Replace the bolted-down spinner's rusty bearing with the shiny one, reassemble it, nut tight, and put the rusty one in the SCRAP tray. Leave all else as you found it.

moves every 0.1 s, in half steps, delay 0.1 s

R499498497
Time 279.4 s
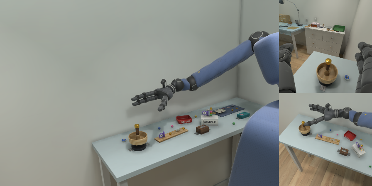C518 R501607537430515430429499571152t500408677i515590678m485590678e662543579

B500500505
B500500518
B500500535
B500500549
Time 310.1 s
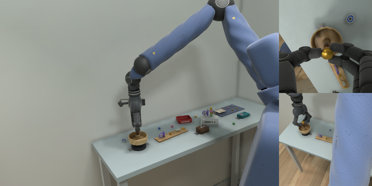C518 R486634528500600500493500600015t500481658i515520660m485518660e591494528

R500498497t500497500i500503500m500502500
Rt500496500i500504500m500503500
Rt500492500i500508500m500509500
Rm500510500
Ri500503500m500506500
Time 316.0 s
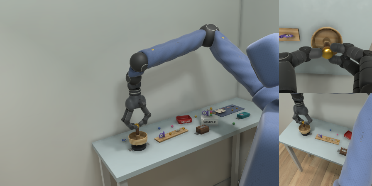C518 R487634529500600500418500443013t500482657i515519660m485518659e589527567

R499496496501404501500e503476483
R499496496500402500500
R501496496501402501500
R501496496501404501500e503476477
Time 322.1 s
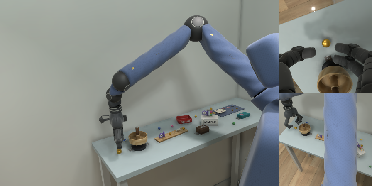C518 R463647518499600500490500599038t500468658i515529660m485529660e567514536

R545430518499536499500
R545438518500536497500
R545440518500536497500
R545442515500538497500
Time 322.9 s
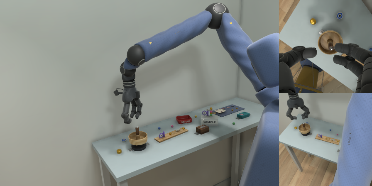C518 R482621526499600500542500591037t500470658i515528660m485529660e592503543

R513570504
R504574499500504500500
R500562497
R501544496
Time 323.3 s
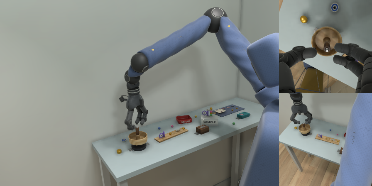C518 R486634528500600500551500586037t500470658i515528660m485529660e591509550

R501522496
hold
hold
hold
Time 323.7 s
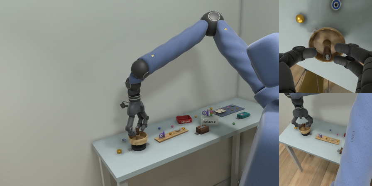C518 R486641527500600500551500586037t500470658i515528660m485529660e589513553

Rt500504500i500496500m500496500
hold
Rt500504500i500496500m500496500
Rt500503500i500496500m500496500
Rt500503500i500496500m500496500
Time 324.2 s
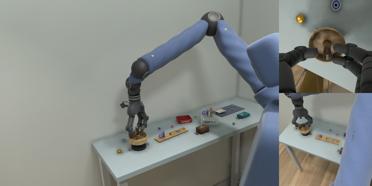C518 R486641527500600500551500586030t500473658i515525660m485525659e589513553

Rt500503500i500496500m500496500
Rt500503500i500496500m500496500
Rt500503500i500496500m500496500
Rt500504500i500496500m500496500
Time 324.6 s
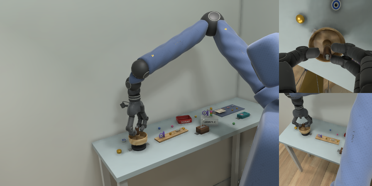C518 R486641527500600500551500586022t500476659i515521660m485521659e589512553

Rt500504500i500496501m500496501
Rt500504500i500496501m500496501
Rt500504500i500495500m500496500
Rt500504500i500495500m500495500
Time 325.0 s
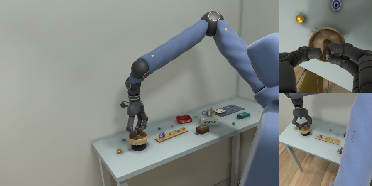C518 R486641527500600500551500586013t500481659i515516660m485516660e589512553

Rt500504500i500500499m500495500
Rt500499500m500495500
Rt500500499i500498499m500500499
Rt500502498i500495499m500499499
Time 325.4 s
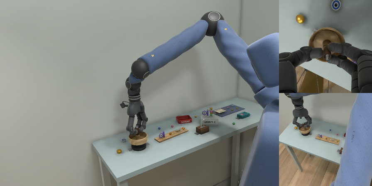C518 R486640527500600500551500586007t500484659i515515660m485512661e589512553

Rt500505497i500494498m500498498
R500494497t500504498
R500472497
R501444496i500495498
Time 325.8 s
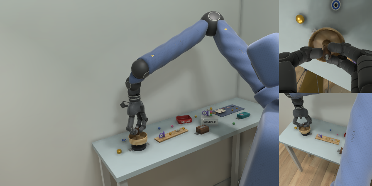C518 R486640528500600500551500586006t500484658i515514660m485511659e589512552

R503420494e522464471
R506414492e524462468
R526458469
R546516452
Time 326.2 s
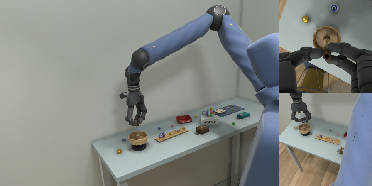C518 R486625527499600500551500586005t500484658i515513660m485511659e594505547

R553556446t500504498i500495497m500497499
R553572446
R547578448t500505498i500494497e486528525
R540580455m500497499e480530522
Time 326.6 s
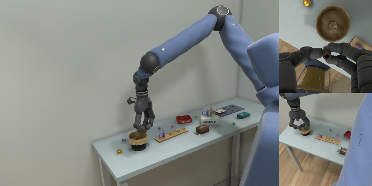C518 R497635516499600500551500586005t500484658i515513660m485510659e597508552

R530582468499502499500e471536525
R519580482i500494497
R507566490500500500500
R503548494
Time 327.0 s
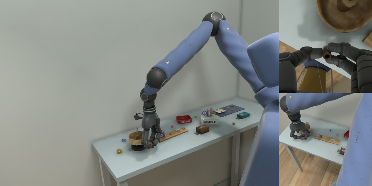C518 R504653509500600500552500585004t500485658i515513660m485510659e591514556

R501522496
hold
hold
hold
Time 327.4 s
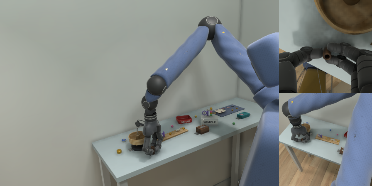C518 R504659509500600500552500585004t500485658i515513660m485510659e588518558

R499498499500498500500t500504499i500495498
Rt500501500i500498500m500499500
R500498497500496500500t500499500i500501500m500501500
Rt500498500i500502500m500502500
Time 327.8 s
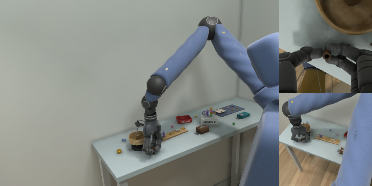C518 R504659509500600500551500586004t500484658i515513660m485510659e588518558

R500500497500496500500t500497500i500504500m500504500
R500500497500496500500t500496500i500504500m500505500
R500498497500496500500t500487500i500513499m500516500
R500494497t500482502i500520500m500522501
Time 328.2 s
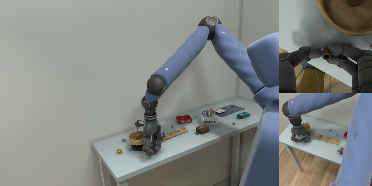C518 R504660509500600500549500587011t500481658i515516660m485514659e588518558

R500476497t500481509i500525513m500527514
R500454497t500477517i500525518m500526518
R500430500503498503500t500472515i500527515m500527515e537464483
R499420504504498507500t500470509i500526507m500526507e547458482
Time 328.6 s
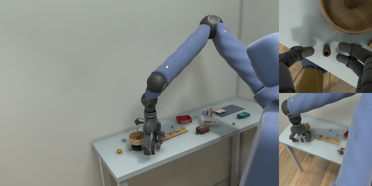C518 R504655509500600500548500588060t500459667i515542671m485542672e590516557

R494428511507496516500i500520502m500519502e555466494
R490448518511496526500m500512500e557476504
R488464522514494528500
R488470522514494528500
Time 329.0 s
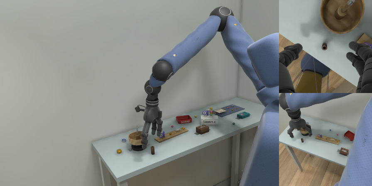C518 R502640512488599505545501589116t500430677i515568678m485568679e602507554

R488474520512494530500
R487474521514494531500
R488474522514494531500
R488476522514494531500e542502518
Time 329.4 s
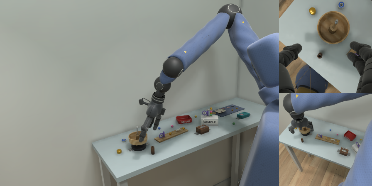C518 R499635518466593514540501591117t500430677i515570678m485569678e612505557

R488480522514496531500
R486486522512496530500
R479514521511496523500
R473544518507498516500
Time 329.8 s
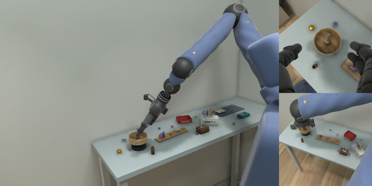C518 R496630523445581521537501593117t500429677i515570678m485569678e620506560

R469560511e454538525
R473560507e452536519
R482548504e462532518
R487534501e473526515
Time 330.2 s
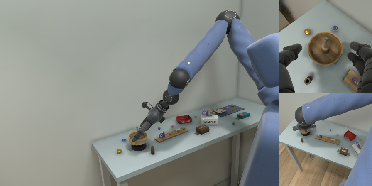C518 R489642527440577523536500593117t500429677i515570678m485569678e610514565

R494516500
hold
hold
hold
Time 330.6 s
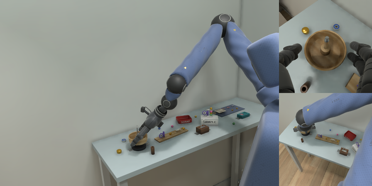C518 R488647528440577523536500593117t500429677i515570678m485569678e607517566

Rt500507500i500497500m500496500
Rt500508500i500496500m500495500
hold
R500498497t500502500i500496500m500495500
Rt500499500i500496500m500495500
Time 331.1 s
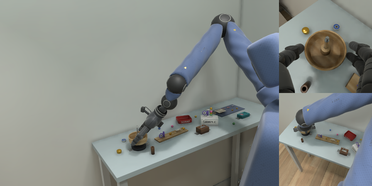C518 R488647528440577523536500593106t500437676i515566678m485565678e607517566

Rt500499500i500496500m500495500
Rt500501500i500496500m500495500
Rt500503500i500496500m500495500
Rt500504500i500496500m500495500
Ri500495500m500495500
Rt500503500i500495500m500499500
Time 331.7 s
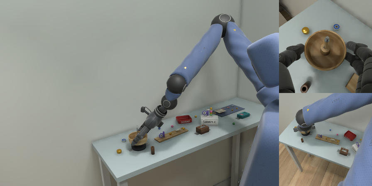C518 R488647528440577523536500593097t500439677i515560678m485557678e607517566

Rt500498500i500495500
Rt500501500i500499500m500498500
Rt500508500i500495500m500493500
Rt500514500i500490500m500489500
Rt500516500i500488500m500487500
R500494497t500516499i500486499m500486499
R500474497m500486499
R500450497
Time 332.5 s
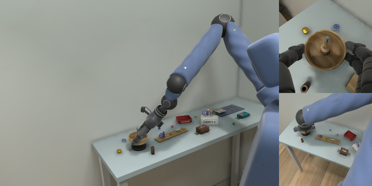C518 R488647528440577523536500593093t500441677i515556678m485556678e607517566

R501428496e543472489
R501412496e551466484
R499406496e554466484
R500406500e553472485
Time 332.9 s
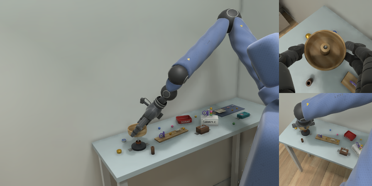C518 R488633528440577523536500593092t500441676i515556678m485556678e615510563

R503414514500502500500e554478492
R508432534500506500500
R511482557500510500500
R512532572500512500500
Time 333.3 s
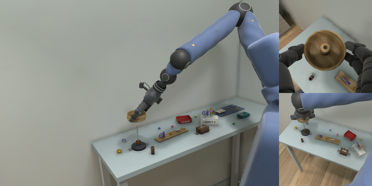C518 R489615532440577524537500593092t500441676i515556678m485555678e627505560

R512560575501512499500e501538538
R513564574503512500500e498536535
R513564565501512501500e495540538
R513564560501512501500e492542538
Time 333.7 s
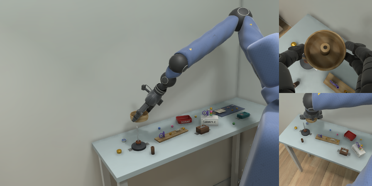C518 R492626548443577529545500589092t500441676i515556678m485555678e628512567

R511572551501510501500e485544537
R507574538500508500500e481550538
R504576524e478572552
R504572513e481594563
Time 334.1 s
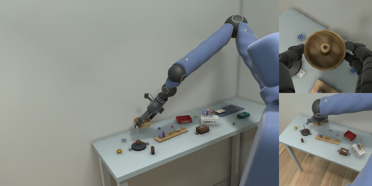C518 R494642560445577533552501586092t500441676i515556678m485555678e625521575

R503558506503502500500e485590559
R503540500e487562538
R501518496e494528517
R500502494e501510507
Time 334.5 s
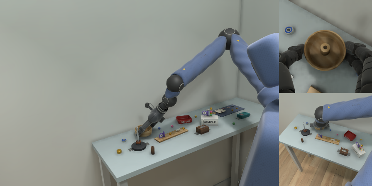C518 R495655563446577534553500585092t500441676i515556678m485555678e622537586

Re503508506
hold
Rt500512500i500490500m500490500
R499500499500498500500t500504500i500497500m500497500
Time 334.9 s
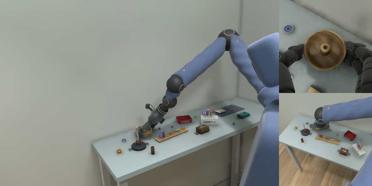C518 R495656562445577534553500585092t500440676i515556678m485555678e621538586

Rt500499500i500501500m500501500
R500498500500496500500t500498500i500502500m500502500
R501498499500496500500t500497500i500503500m500504500
R500498497500496500500t500496500i500504500m500505500
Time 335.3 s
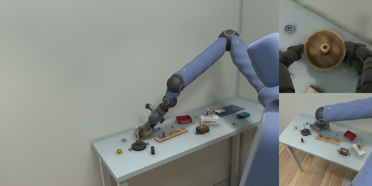C518 R495656562445577533551500586096t500438676i515558678m485557678e623538587

R500494497t500489500i500512500m500515500
R506474494t500492500m500516500
R511450492m500510500e533478493
R514440489m500502500e534472489
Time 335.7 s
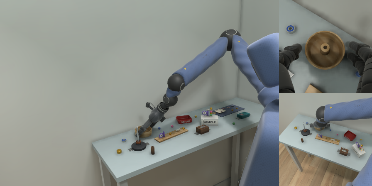C518 R495652562444577532550500587118t500429676i515568678m485571678e625538587

R511446489m500498500e533476493
R506468492500498500500
R501488496
hold
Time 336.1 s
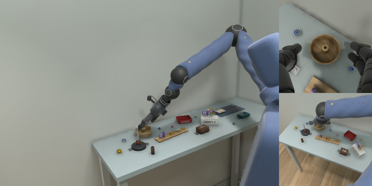C518 R498644561444577532549500587118t500429676i515569678m485570678e630532584

hold
R499472493499500499500t500504500i500496500m500495500
R496448487497500494500t500512500i500488500m500488500
R492430472495498486500i500488500m500488500e495456469
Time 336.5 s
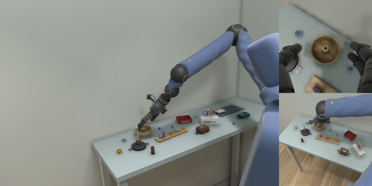C518 R497640560444577531549501587115t500431676i515568678m485568678e631531584

R485426456492494477500t500509500i500488500m500487500e478446457
R478436446488494470500t500505500i500488500m500488500e460452456
R478450443485494467500t500504500i500488499m500488499e445462455
R478458443485492467500t500505500i500488494m500488493e440466455
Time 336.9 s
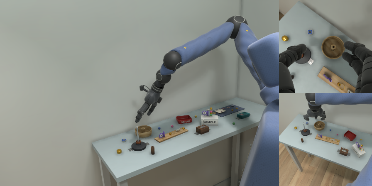C518 R494627551458588523546499589088t500442676i515552678m485552678e626521575

R478458440485492467500t500507500i500488488m500488488
R478462440485494467500t500509499i500487484m500487484
R478466440485494467500t500512492i500489487m500489488
R478484443486492469500t500512488i500497493m500496494
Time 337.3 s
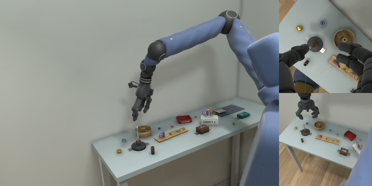C518 R490619538480597510541499591063t500450676i515535664m485536664e612513565

R479506447488494470500t500513484i500497498m500497498
R485540462490496479500t500511490i500499500m500499500
R489566474495496486500t500505501i500496499m500497499
R497576489t500494506i500499500m500499500e459536512
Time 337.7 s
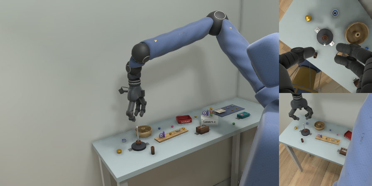C518 R486623529498600501537500593043t500466660i515532660m485532660e595513557

R500574494t500497500e474536519
R501572496t500501494e480538525
R500574497t500505494e477542525
R500574497t500500498i500499500m500499500e477542525
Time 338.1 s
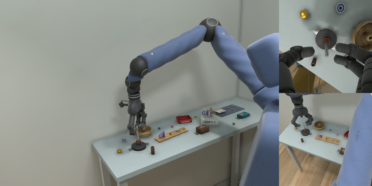C518 R486640528500600500536500593043t500465660i515531660m485531660e588520560

R500570497t500502499i500497499m500496499e478542524
R499556499t500502499i500500501m500499500e481534518
R500542497i500501500m500501500
R503520497
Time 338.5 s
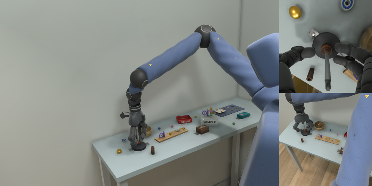C518 R486655528500600500536500593040t500467659i515529660m485529660e583528564

R501504499
hold
R500498497
Rt500504500i500496500m500496500
Rt500505500i500495500m500495500
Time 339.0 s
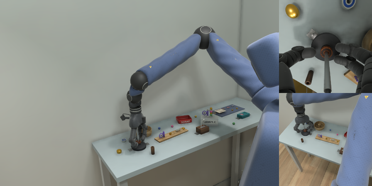C518 R486657528500600500536500593040t500468658i515531660m485531660e583529565

Ri500495500m500495500
Rt500503500i500495500m500495500
Rt500502500i500495500m500495500
Rt500502500i500495500m500495500
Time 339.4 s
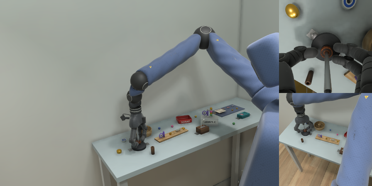C518 R486657528500600500536500593031t500472658i515526660m485525660e583530565

Rt500503500i500495500m500495500
Rt500504500i500495500m500495500
Rt500504500i500495500m500495500
Rt500504500i500501500m500499500
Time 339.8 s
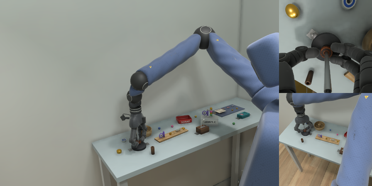C518 R486657528500600500536500593022t500475659i515520660m485520660e583530565

Rt500499500i500499500
Rt500502498i500497498m500498498
Rt500504497i500494497m500495497
Rt500506497i500493497m500493497
R500492497m500494498
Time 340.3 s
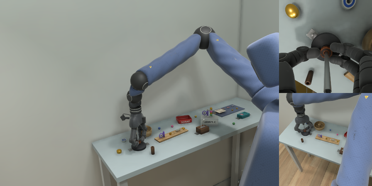C518 R486657528500600500536500593019t500477658i515519660m485519660e583530565

R500470497t500506497i500494498m500494498
R500444497
R501422496
R501408496t500506498
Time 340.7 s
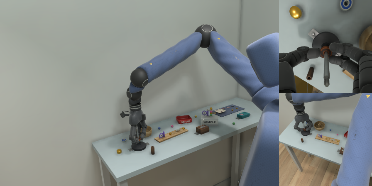C518 R486651528500600500536500593017t500478658i515517660m485517659e585527564

R499402496e524454471
R503404500500502500500e527454471
R524428519501510501500
R548456543504516504500
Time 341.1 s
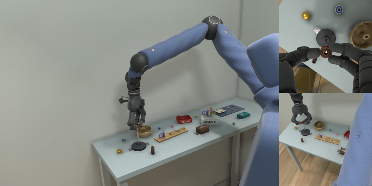C518 R486631528499600500537500593017t500478658i515517660m485517659e591516558

R564488560507522504500
R573510569508526506500
R574522570510528507500e580516548
R574522570508528509500e581516543
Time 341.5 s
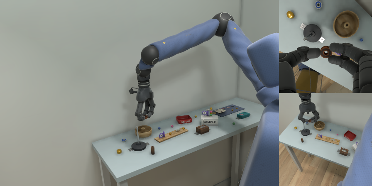C518 R499627540496600505551498586017t500478658i515517660m485517659e607516565

R574520567508526509500e579518541
R575520569510526507500e579522538
R574520570510528507500e579524535
R574522570508528506500e577526534
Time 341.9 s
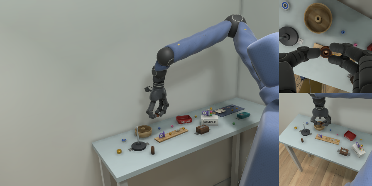C518 R516632556491599513568497574017t500478658i515517660m485517659e626519574

R574520570508528506500e577528531
R574522570510528507500e577530528
R573520569510526507500e577530525
R574520567510526507500e576534524
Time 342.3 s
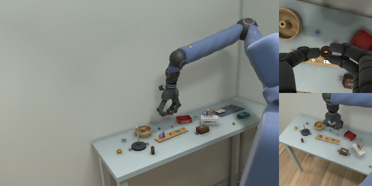C518 R533638573489597521582497557017t500478658i515517660m485517659e644525580

R574520567510526507500e575538522
R568518565508526506500e570538521
R556514552507522504500e554532515
R539510537506516503500e538522510
